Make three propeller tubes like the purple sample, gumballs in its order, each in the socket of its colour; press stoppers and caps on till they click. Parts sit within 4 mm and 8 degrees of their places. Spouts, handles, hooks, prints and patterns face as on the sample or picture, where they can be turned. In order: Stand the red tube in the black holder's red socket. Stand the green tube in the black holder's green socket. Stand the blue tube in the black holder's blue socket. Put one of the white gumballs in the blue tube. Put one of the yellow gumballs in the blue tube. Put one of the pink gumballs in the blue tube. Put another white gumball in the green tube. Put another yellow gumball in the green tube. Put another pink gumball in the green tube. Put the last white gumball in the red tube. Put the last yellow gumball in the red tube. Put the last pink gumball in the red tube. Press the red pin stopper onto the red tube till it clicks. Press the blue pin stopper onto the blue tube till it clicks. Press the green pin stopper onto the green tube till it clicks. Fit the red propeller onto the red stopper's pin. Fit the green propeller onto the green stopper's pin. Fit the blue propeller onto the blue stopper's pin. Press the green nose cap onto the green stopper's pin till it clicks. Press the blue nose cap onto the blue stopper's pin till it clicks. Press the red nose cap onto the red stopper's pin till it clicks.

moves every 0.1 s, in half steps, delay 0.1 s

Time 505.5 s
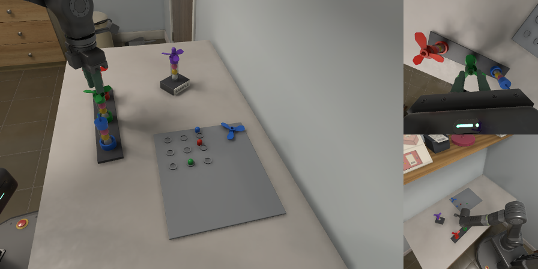C546 R428611399500600500575500434028e373494353

R557480493500502500500
R581494492
R596506491500504500500
R603512489500508500500
R605516488501512499500
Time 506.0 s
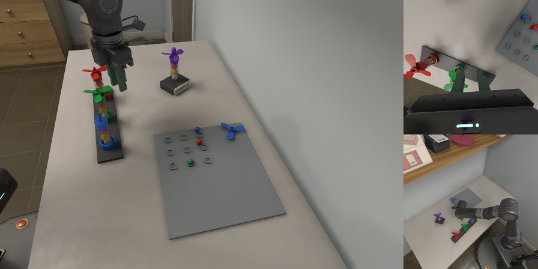C546 R448608397499600500573500432028e382497354

R602518488500516497500
R601520489500518497500
R601522489500518500500
R601524489500520500500
R601524489500522497500
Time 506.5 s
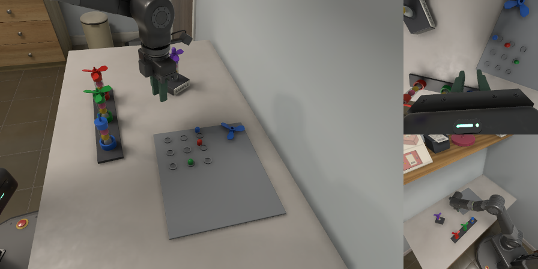C546 R479615395499600500560500420028e405512360

R599526491500524497500
R599528491501524499500
R598530489500522500500
R598530489500522500500
R596532491501520499500
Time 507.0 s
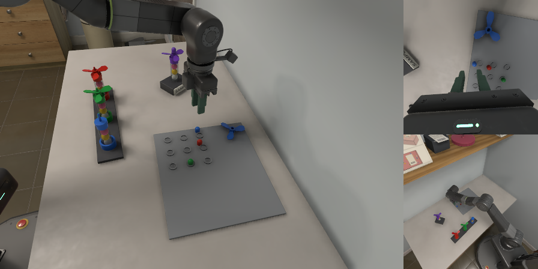C546 R504622393499600500543500410028e421527363

R594534490500518497500
R584534492500516497500
R568534493501512499500
R548528495501508499500
R527520496499506499500
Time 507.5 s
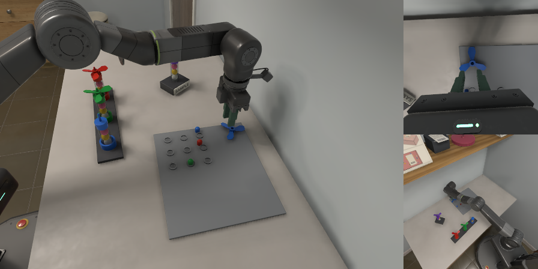C546 R526632391499600500530500404028e438555364

R511510497
R503502497501502499500
hold
hold
R497498500
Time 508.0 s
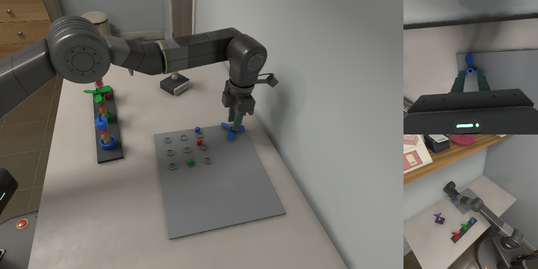C546 R529634391500600500527500404028e441562364

hold
hold
R497496500
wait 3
R496508499
R496516499
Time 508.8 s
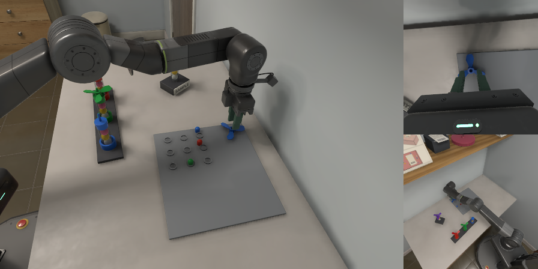C546 R529634391500600500527500404028e441562365

R499520499
R499516499
R499510499
R497504497
hold
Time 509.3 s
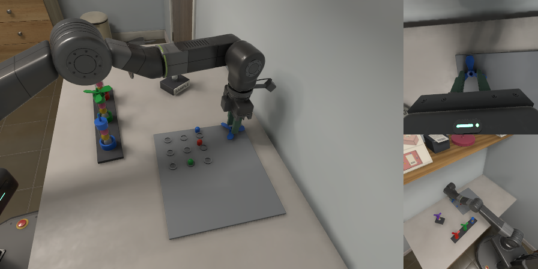C546 R529639391500600500527500404028e441564365

hold
hold
R497496500500500500486
hold
R499498499
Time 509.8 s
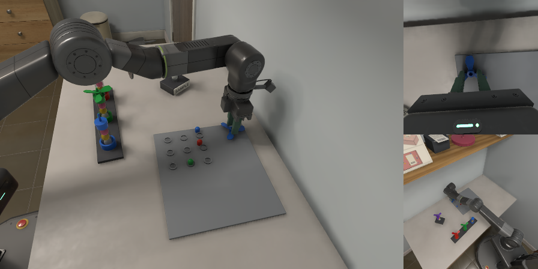C546 R529639391500600500527500404028e441564365

hold
hold
hold
R496492499500500500496
R493480498
R477464494
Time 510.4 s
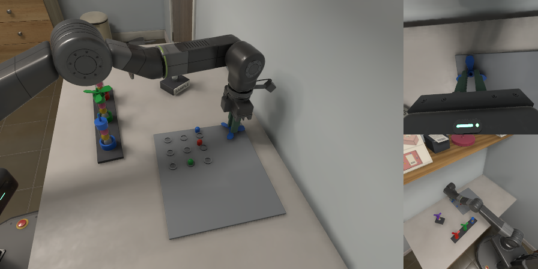C546 R529638391500600500527500404016e441563365

R449450488
R425444483500498500500
R411446480500496500500
R406452480500494500500
R403454480500490500500
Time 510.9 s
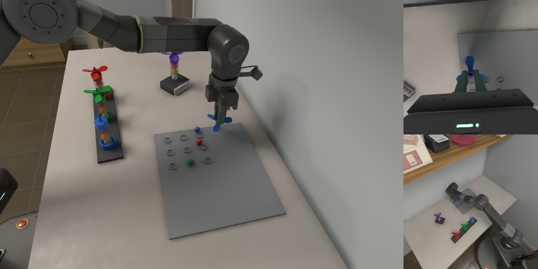C546 R515627388500600500528500404016e430538362

R400456480499486501500
R401458478499482501500
R401460478500480503500
R399462478501478501500
R399464478500476500500
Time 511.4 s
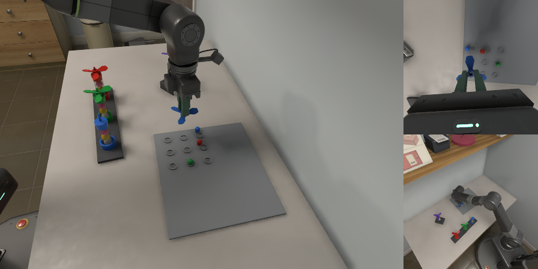C546 R486615382500600500543500410016e406510354

R399466478499474501500
R399468478499474501500
R399470478500474500500
R399474478500476500500
R399478478500478503500
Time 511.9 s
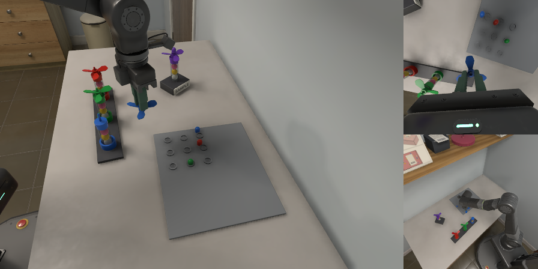C546 R458606376501600500564499423016e385495345

R406484480500480503500
R421494482500484500500
R444502488500490500500
R465508492499494501500
R482510495499496501500
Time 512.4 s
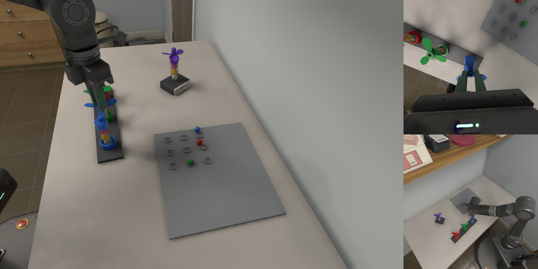C546 R438604372501600500574500433016e372490339

hold
hold
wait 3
R501500499
hold
R500500497
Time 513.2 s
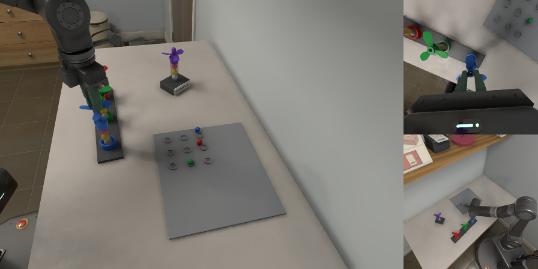C546 R437606372500600499575500434016e372490339

hold
hold
R499502499503498500500
R499508499
R499512499500498500500
R500516500
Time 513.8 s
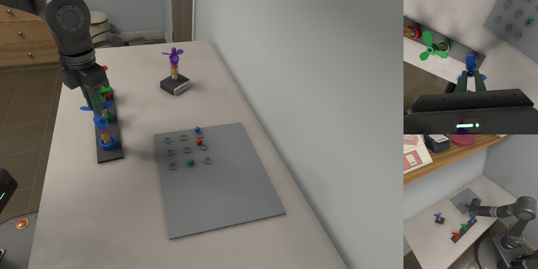C546 R436607372500600500576500435016e373490339

R500524500
R500528497
R500522497
R499514499
hold
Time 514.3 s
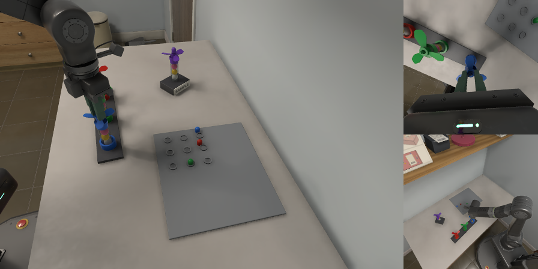C546 R437613372500600500576500435016e376492342

hold
hold
R499498499500500500510
hold
hold
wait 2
